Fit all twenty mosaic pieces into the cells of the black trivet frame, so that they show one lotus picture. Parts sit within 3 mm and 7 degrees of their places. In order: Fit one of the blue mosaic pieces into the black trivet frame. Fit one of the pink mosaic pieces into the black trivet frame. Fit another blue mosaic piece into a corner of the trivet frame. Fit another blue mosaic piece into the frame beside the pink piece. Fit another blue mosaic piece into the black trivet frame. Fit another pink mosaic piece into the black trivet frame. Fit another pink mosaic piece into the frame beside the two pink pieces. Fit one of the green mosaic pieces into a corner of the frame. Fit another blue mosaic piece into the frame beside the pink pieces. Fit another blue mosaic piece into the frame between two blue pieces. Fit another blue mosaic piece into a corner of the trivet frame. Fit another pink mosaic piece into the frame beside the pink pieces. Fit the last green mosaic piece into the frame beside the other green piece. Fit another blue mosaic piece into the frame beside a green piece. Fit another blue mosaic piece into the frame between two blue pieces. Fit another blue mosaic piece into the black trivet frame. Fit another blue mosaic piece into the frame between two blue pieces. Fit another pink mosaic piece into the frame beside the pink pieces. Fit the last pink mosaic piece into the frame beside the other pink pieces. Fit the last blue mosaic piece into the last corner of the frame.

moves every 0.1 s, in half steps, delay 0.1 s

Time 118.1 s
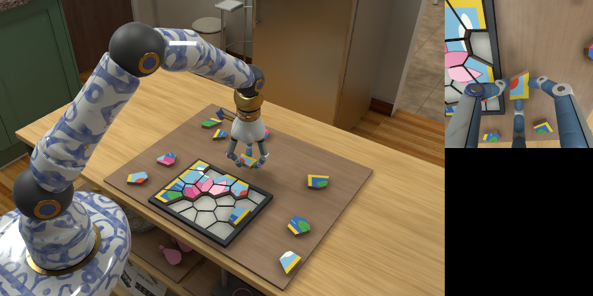C539 R515688470501600504593498537033t500476646i522513646m478513646e458582429

R518508410
R513508440498502503500
R507508465
R502506487497502500500
hold
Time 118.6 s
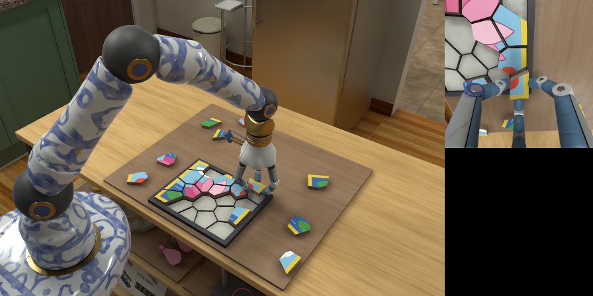C539 R518689451499600503594500535033t500476646i522513646m478513646e458580423

hold
hold
hold
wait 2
R501506506502500494500
R498508509504500488500
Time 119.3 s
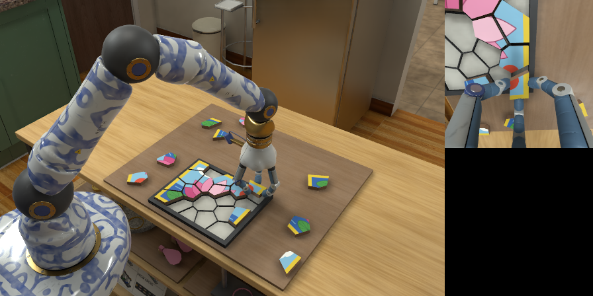C539 R518689451500600502594499535033t500476646i522513646m478513646e458580423

R497512508501500488500
R498516506500500493500
R499518504
R499518504
R499516504
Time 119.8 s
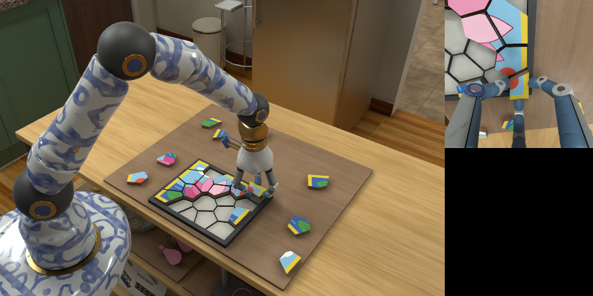C539 R518693452507600504593492535033t500476646i522513646m478513646e457579424

R499514504
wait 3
R500504503t500505498i494496498m505497498
Rt500501500i499500500m501500500
Rt500499500i501500500m499500500
R499502504t500498500i501501500m499501500
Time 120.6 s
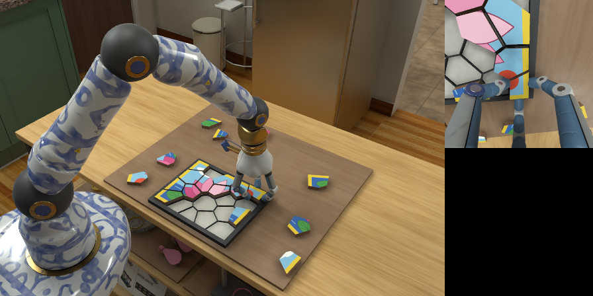C539 R518694452507600504593492535036t500475647i523514647m477513647e457580424

R499488504t500498500i502501500m498501500
R500472507500498500500t500498500i502501500m498501500
R501468521500490500500t500491500i507504500m493504500
R505476544499478502500t500486500i511506500m488507500
R508490572498464503500t500482500i515509500m485509500
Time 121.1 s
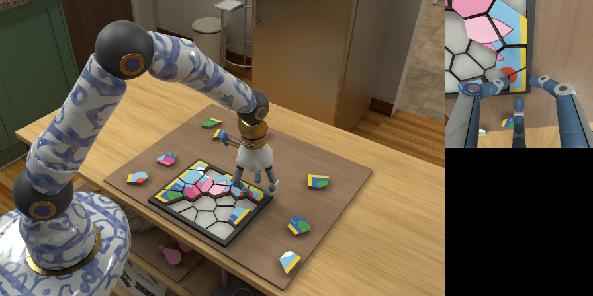C539 R518688454507600504592492539047t500469647i528516647m473516647e456579424

R510500596498450503500t500486500i512507500m487507500
R511504614498440503500e546542512
R513504625498434503500i504502500
R514504631498430503500
R512506632497430500500
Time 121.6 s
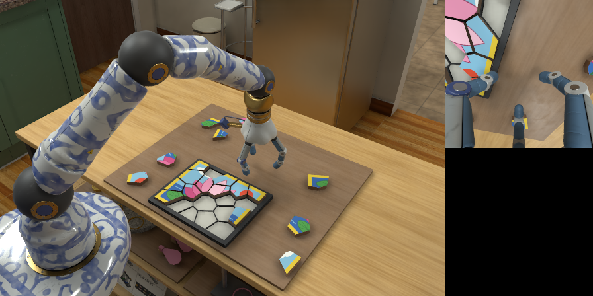C539 R521687481501600504561496579079t500452647i541524647m458524647e466591435

R512504632497430500500
R512504630497432500500
R513514618497438500500
R513522602498448499500
R512522574501464498500
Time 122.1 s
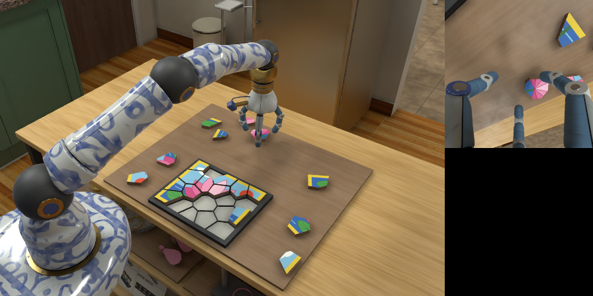C539 R524688512498600501506499600080t500452647i542524647m458524647e471618457

R510518550501478498500
R508510526
hold
hold
hold
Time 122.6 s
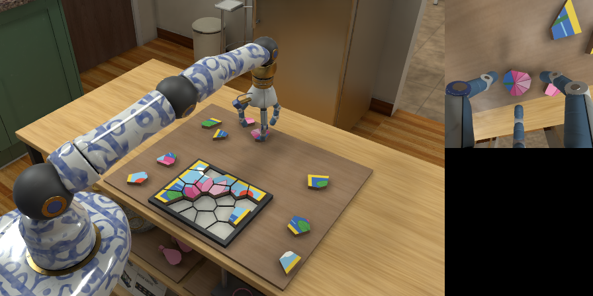C539 R525691519498600501492499600080t500452647i542524647m458524647e470627463

R506502509
hold
hold
R505512506t500503500i498499500m502499500
R505520504t500505500i496498500m504498500
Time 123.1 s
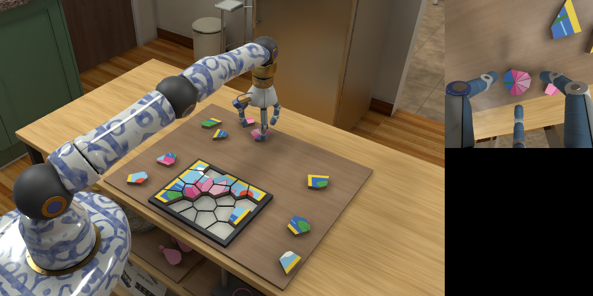C539 R525691519498600501492499600080t500452647i542524647m458524647e470628463

R505524504t500505500
R506522505t500505500i496497500m504498500
R505518506t500505500i496497500m504497500
R505512506t500505500i495497500m504497500
Rt500505500i495498500m504497500
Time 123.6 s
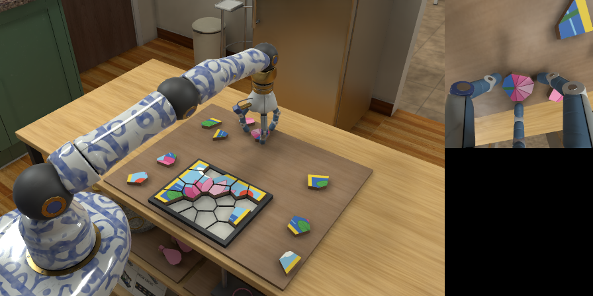C539 R525696519498600501492499600067t500460647i536521647m463521647e471628462

Rt500506500i495497500m505498500
Rt500506500i495497500m505498500
Rt500506500i495497500m505498500
Rt500501500i499499500m505497500
Rt500504499i495497499m504497499
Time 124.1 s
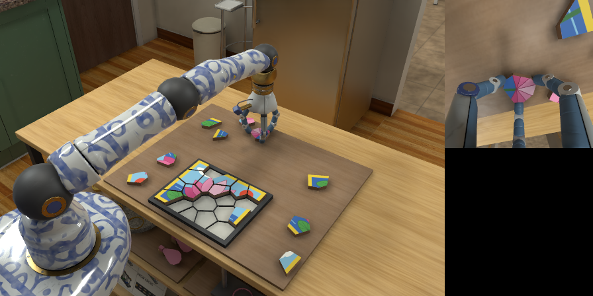C539 R525696519498600501492499600055t500466647i531518647m469518647e471628462

Rt500507498i491494497m508495498
Rt500511496i487493495m511493496
R502500507
R502486507i488493496
R502472504500502500500t500509497m512494496
R496468489500508503500
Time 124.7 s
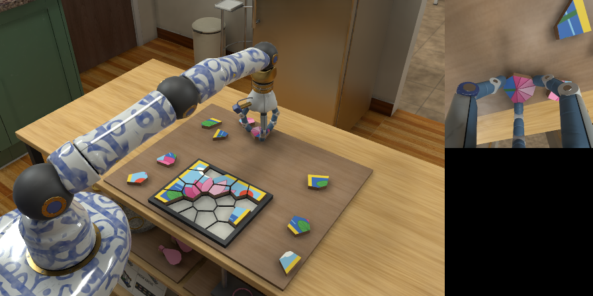C539 R525693519499600502492498600052t500467646i530518646m469517647e470626462

R486470469500516503500
R472476441502528504500
R459484419504536505500
R446494399504544508500
R441500390504550508500e476386376
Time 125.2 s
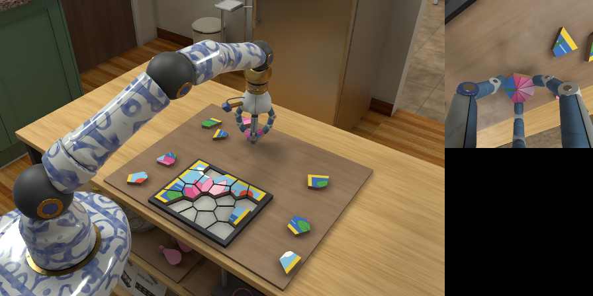C539 R516687502496600505519496598052t500467646i530518646m469517647e469599444

R439502386505554506500
R437502384507554508500
R437502384507552508500
R436502386505552506500
R437502387506552505500
